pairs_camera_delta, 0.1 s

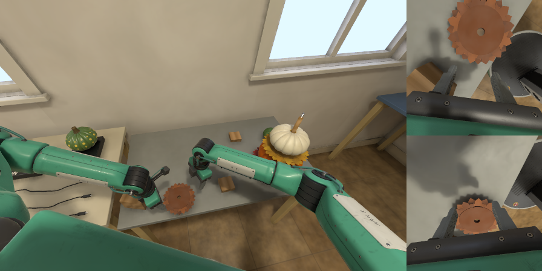R -30 210 752, -16 75 64, 56 61 -57, 64. L -186 270 690, 15 61 78, 51 62 -59, 64. Base. Camera 792, 0 -69 -72

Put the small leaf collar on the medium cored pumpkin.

R: position x=-5 y=+15 z=+16 rotation rx=-0.2 ry=+2.7 rz=+1.8 | L: position x=-6 y=+20 z=+13 rotation rx=+0.0 ry=-1.0 rz=-0.6 | base forward=+0 left=+0 turn_left=+0.0
